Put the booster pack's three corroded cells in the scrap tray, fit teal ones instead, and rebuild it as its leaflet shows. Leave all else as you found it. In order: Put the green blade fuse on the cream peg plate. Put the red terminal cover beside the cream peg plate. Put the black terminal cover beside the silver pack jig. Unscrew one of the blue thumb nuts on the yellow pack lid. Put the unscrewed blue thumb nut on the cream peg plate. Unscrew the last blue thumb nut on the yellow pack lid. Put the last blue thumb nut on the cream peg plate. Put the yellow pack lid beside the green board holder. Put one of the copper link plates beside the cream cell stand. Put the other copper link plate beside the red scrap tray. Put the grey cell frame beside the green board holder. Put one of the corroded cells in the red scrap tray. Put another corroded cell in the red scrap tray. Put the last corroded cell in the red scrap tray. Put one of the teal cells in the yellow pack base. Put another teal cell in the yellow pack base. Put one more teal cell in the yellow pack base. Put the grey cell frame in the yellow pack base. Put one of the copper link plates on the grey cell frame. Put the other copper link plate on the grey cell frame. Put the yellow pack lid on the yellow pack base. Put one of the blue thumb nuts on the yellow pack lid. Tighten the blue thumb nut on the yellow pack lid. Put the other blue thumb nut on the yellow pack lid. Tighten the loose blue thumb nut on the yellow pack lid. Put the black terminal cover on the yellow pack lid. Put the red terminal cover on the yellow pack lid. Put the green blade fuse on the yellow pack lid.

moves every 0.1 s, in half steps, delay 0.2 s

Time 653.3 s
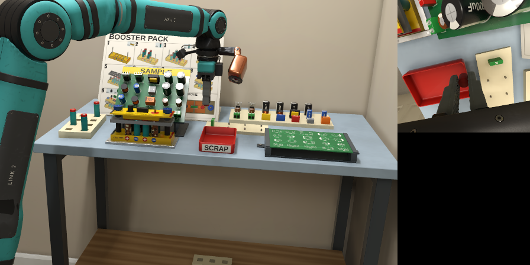C518 R517591597500600499513500599014

R563566532
R534564517
R513552506
R502532501
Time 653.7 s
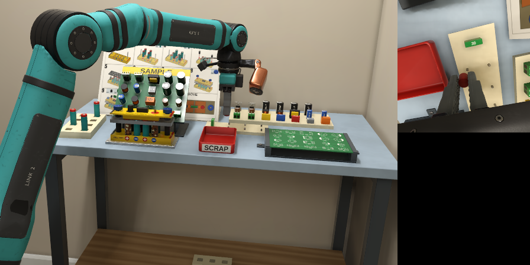C518 R528601603500600500513500599014

hold
hold
hold
R499504497
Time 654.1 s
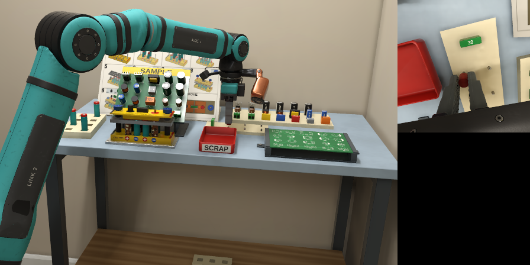C518 R528605603501600500513500599014

R499512497
R499518497
R497518497
hold
R499504497500500500500
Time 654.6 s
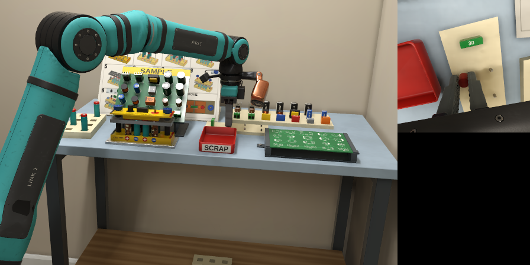C518 R528608603500600500513500599014

hold
hold
hold
R498498499500500500515
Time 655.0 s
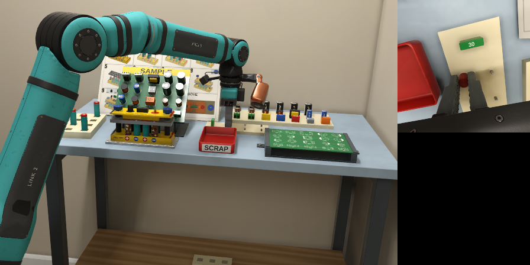C518 R528609603500600500513500599014

hold
hold
hold
hold
hold
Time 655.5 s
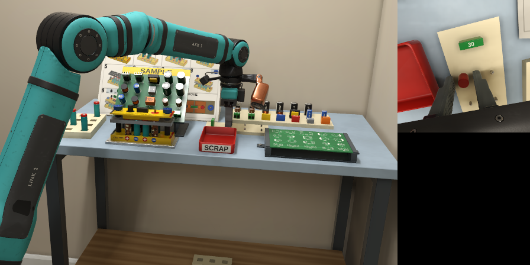C518 R528609603500600500513500599029

R499492497
R499480497
R495464496
R488440486
R476422469
R455422442
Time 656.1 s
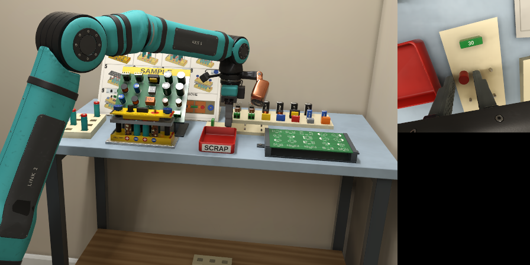C518 R528604602500600500513500599029

R437434421
R416448413
R404452419
R391454439
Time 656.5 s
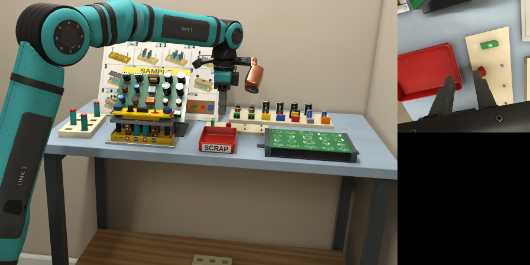C518 R519593591500600500513500599029

R384454457
R377456470
R373456477
R373456479
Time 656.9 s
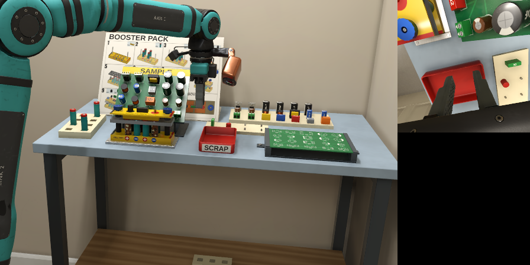C518 R497585582501600500513500599029

R372456481
R374458481
R374458481
R374460479
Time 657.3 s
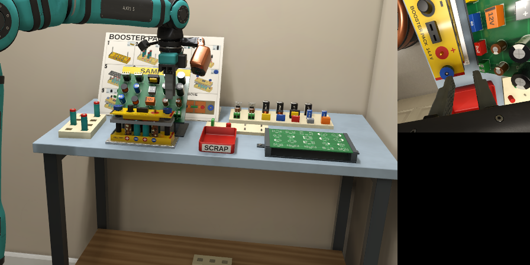C518 R478579579501600500513500599029

R380470481
R408506486
R442544490
R474568496
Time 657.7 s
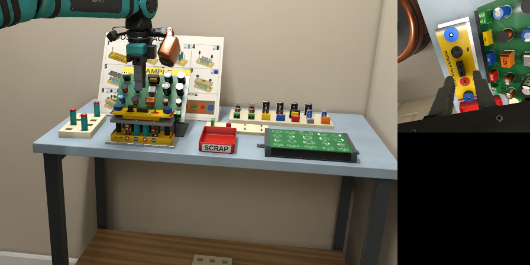C518 R458574576501600500513500599029

R490568497
R496554499
R499540497
R499524497
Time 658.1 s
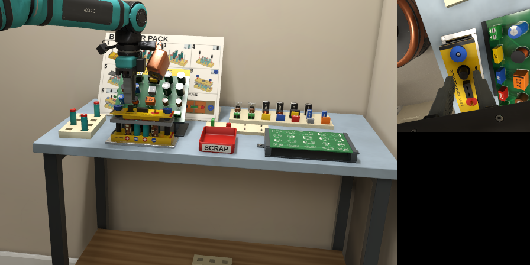C518 R455585575500600499513501599029

hold
hold
hold
R498498499502500501470
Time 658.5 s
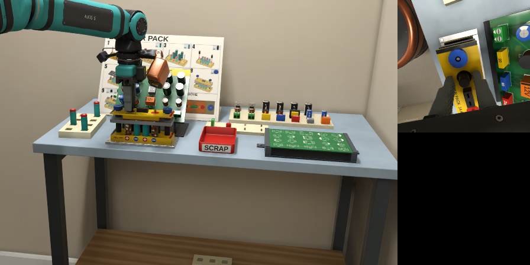C518 R455589575500600500513500599029

hold
hold
hold
hold
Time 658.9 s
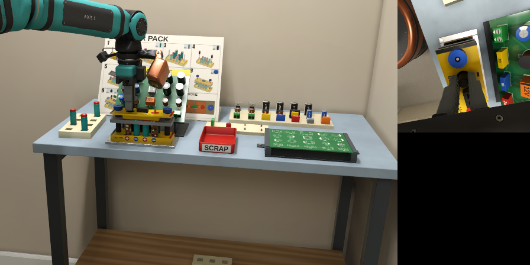C518 R455589575500600500513500599014

hold
R499492497
R499488497
R499482497
R499480497
R500488500
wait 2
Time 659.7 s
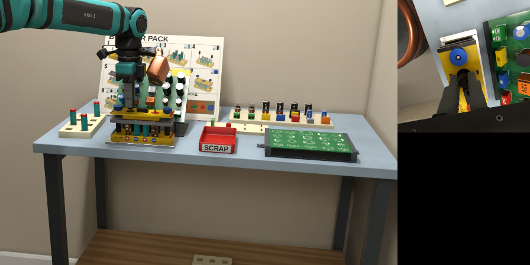C518 R455586575500600500513500599014

hold
R499482497
R501464496
R520444490
R545442478
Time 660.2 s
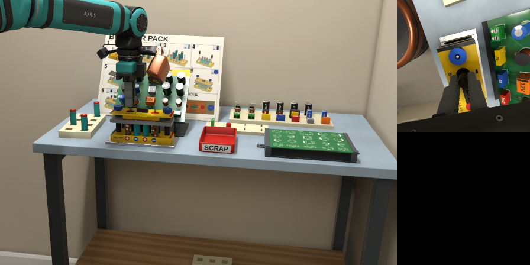C518 R455585575500600500513500599014

R578466466
R604500457
R619526454
R623536450
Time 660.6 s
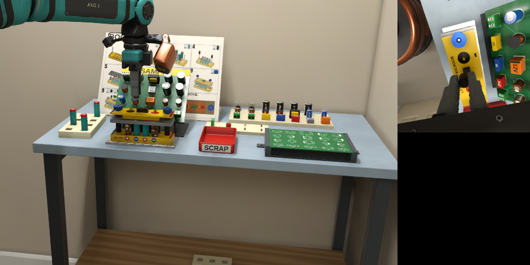C518 R464577572500600501513499599014

R621538450499500497500
R614544452
R587560462
R556578476
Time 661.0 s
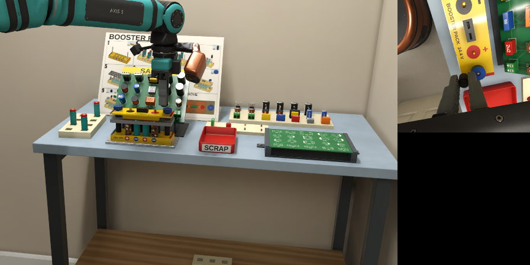C518 R485583564499600500513500599014

R525592487
R508594494
R501580498
R498560499
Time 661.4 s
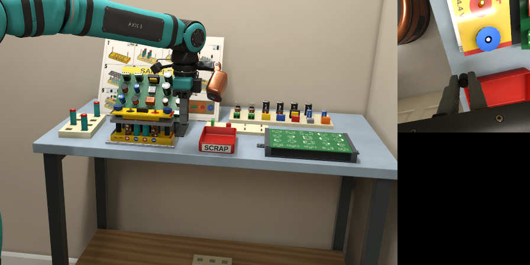C518 R495597560500600500513500599014

R498534499
hold
hold
hold
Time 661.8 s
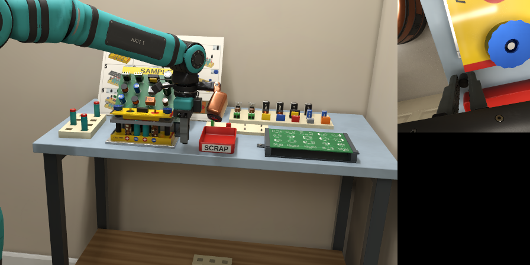C518 R495607560500600500513500599014

R498504499
R498512499
R498518499
R499518497
R499512497
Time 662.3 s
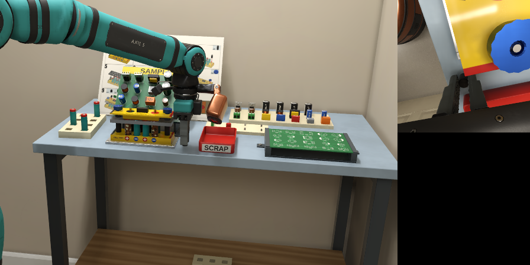C518 R495610560500600500513500599014

hold
hold
hold
R496498499500500500515
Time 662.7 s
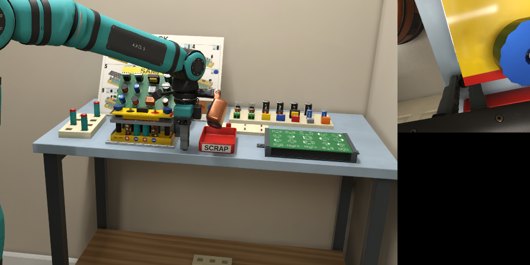C518 R495611560500600500513500599014

hold
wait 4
R499488497
R499472497
R499444497
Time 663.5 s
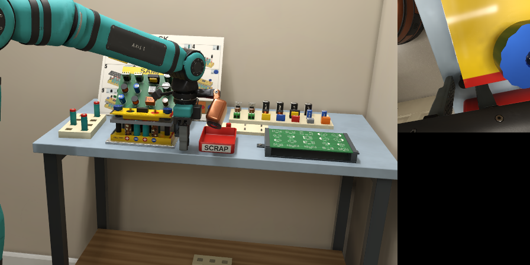C518 R495611560500600500513500599029

R498414499
R493388502
R482374505500504500500
R456384513500512500500
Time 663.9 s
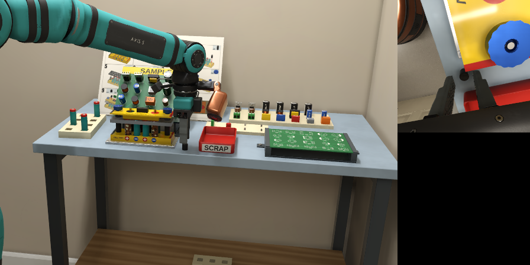C518 R495602560500600500513500599029

R421410523500522500500
R391438535500528500500
R376452541500532500500
R372458541500534500506
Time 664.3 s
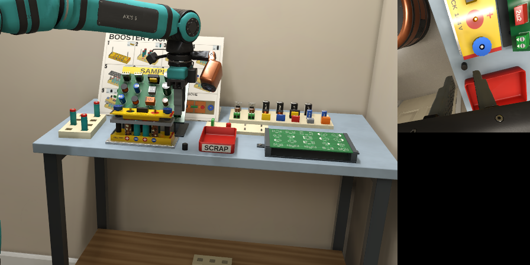C518 R487584563500600500521500598029

R372460541502534501500
R372462541502534501500
R372464541501534503500
R388488536499530502500
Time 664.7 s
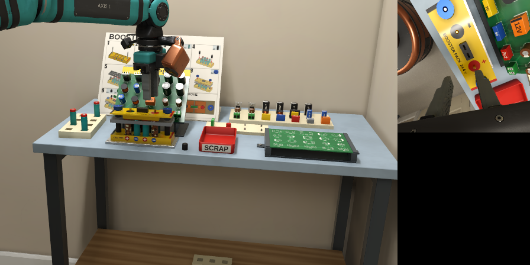C518 R465576570501600500540500592035

R419528525499522502500
R452562512499512502500
R480574504501506503500
R494566500
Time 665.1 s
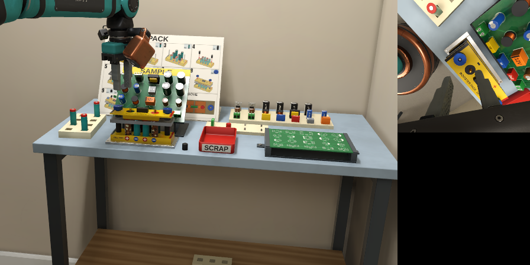C518 R448576576501600499554500584035

R498554499
R498536499
hold
R499504497
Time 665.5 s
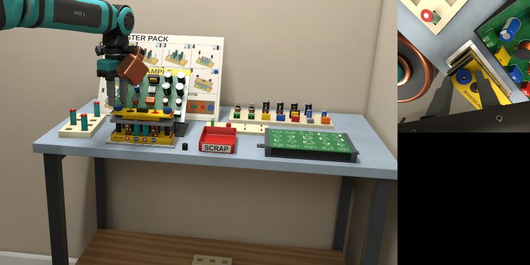C518 R446588576500600500556500583035

hold
R499498497500500500464
hold
hold
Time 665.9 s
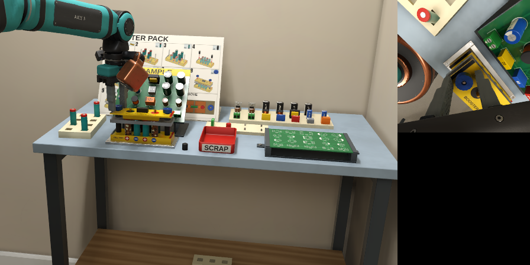C518 R446589576500600500556500583035

hold
hold
hold
R499498497501458498500
R499498497501414498500
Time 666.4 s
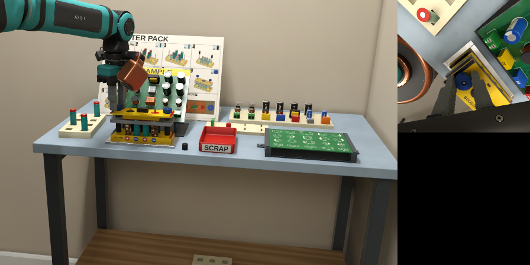C518 R446589576500600500556500583024

R499498497501378498500
R499498497500370500500
R500498500500370500500
R500498500500372500500
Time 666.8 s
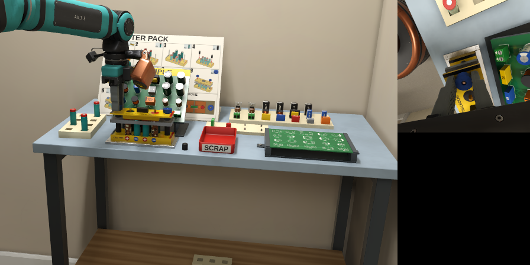C518 R446589576500600500501500600024

R500498500500372500500
R499498497500370500500
R499498497500370500500
R499498497500370500500
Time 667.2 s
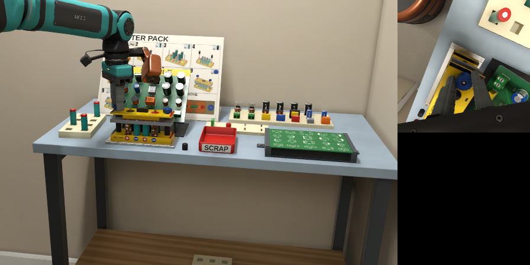C518 R446589576500600500431501573024

R498498499500372500500
R498498499500370500500
R498498499500370500500
R498498499500370500500
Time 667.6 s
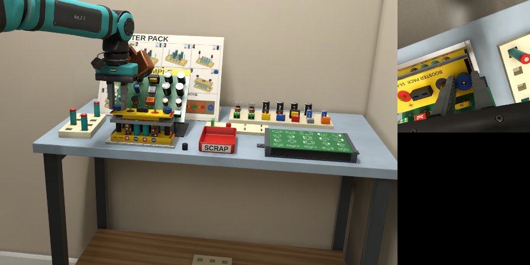C518 R446589576500600500400500504024

R496498499500372500500
R496498499500372500500
R496498499500370500500
R496498499498370499500
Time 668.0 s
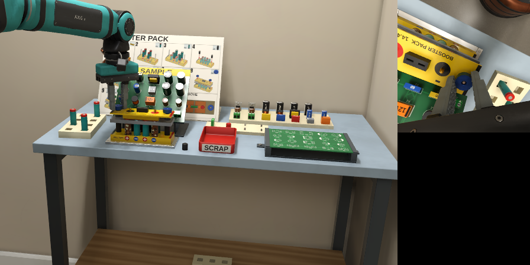C518 R447589576500600500425500433024

R496498499498370499500
R496498499498370499500
R494498498500370500500
R495498496500370500500
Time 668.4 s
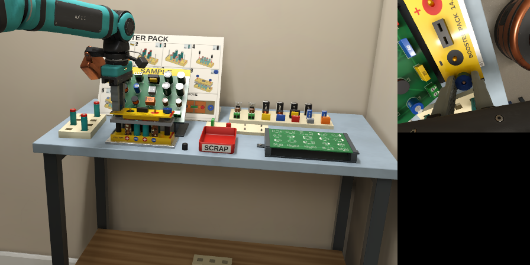C518 R447589577500600500493500400024

R495498496498372499500
R495500496498378499500
R495498496498412499500
R495498496498452499510
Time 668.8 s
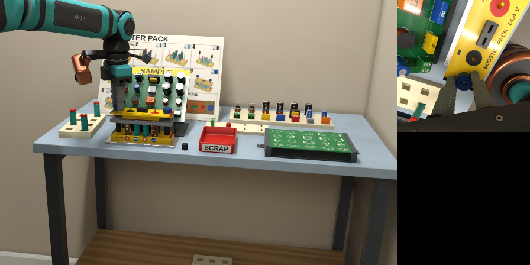C518 R447589577500600501564500423024

R495498496498484499508
R497498497498496499500
hold
hold
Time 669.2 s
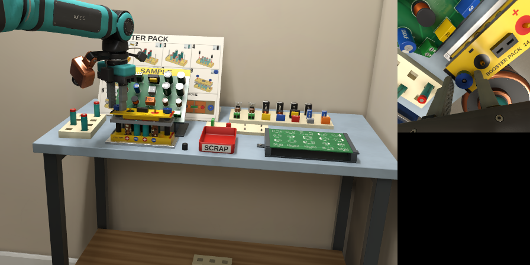C518 R446589576500600500579500439032

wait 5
R501498498
hold
hold
hold
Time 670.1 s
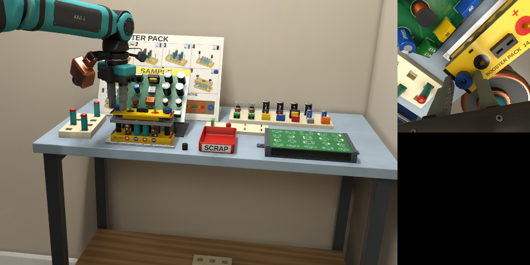C518 R446589576500600500579500439032

R499498497500546500500
R499498497500592500500
R501498498500630500500
R500496500502638501500
R500496500502638501500
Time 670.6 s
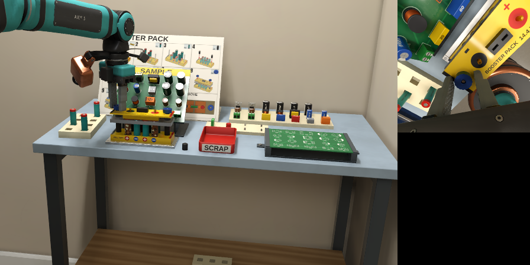C518 R446589576500600500556500417032

R499496497502638501500
R499498497500640500500
R499498497500640500500
R499498497501640498500
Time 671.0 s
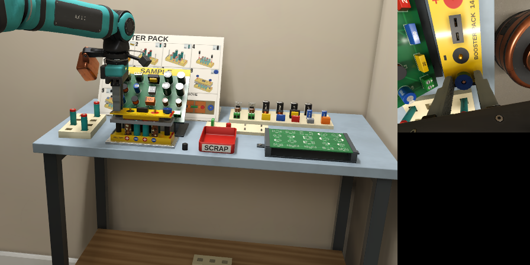C518 R446589576500600500478500402032

R499498497501640498500
R499498497501640498500
R498498499502638501500
R498498499502638501500
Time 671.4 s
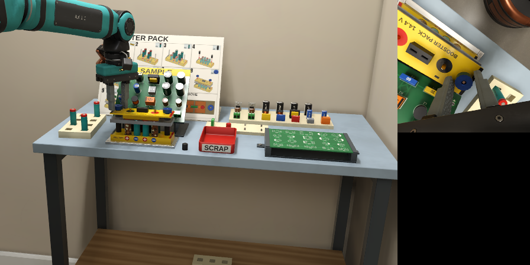C518 R446589576500600499413500451032

R499498497503638499500
R499498497501640498500
R499498497500640500500
R498498499500640500500
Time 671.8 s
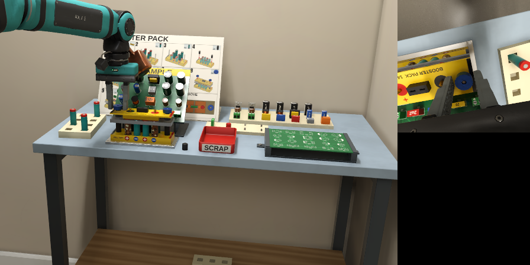C518 R446589576500600500405500531032

R498498499500640500500
R498496499500640500500
R499496497500638500500
R499498497500638500500
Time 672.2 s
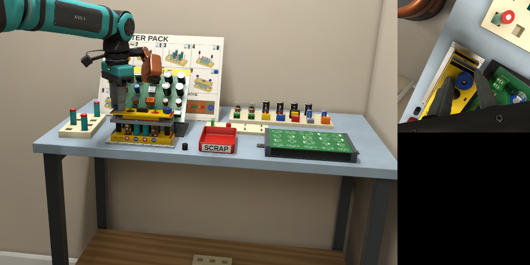C518 R446589576500600500469500595032

R499498497500638500500
R498498499500640500500
R499498497500640500500
R501498498500640500500
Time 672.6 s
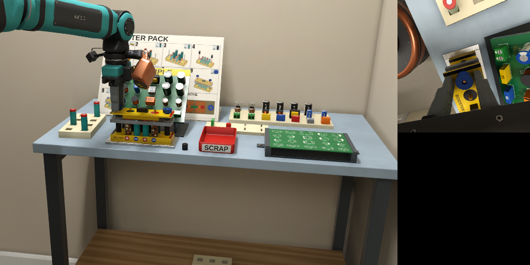C518 R446589576500600500549500587032

R501498498500640500500
R500498500500640500500
R498498499500632500500
R499498497502594501500
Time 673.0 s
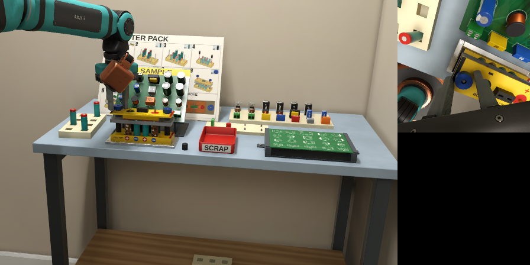C518 R446589576501600500595499532032

R499496497502550501468
hold
R499498497500504500500
hold
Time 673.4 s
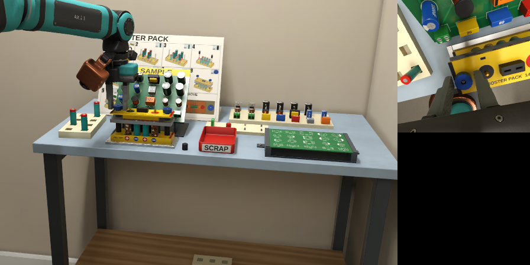C518 R446589576501600500598499480025

hold
hold
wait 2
R499498497500454500500
R499498497500408500500
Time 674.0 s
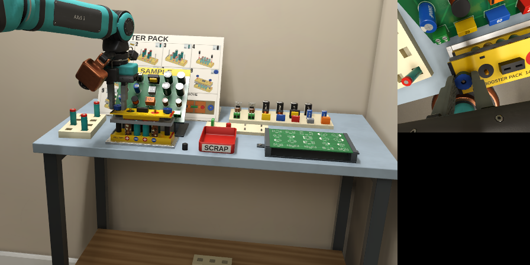C518 R446589576501600500598499480024

R499498497500370500500
R498498499498364499500
R498498499498362499500
R498498499498362499500
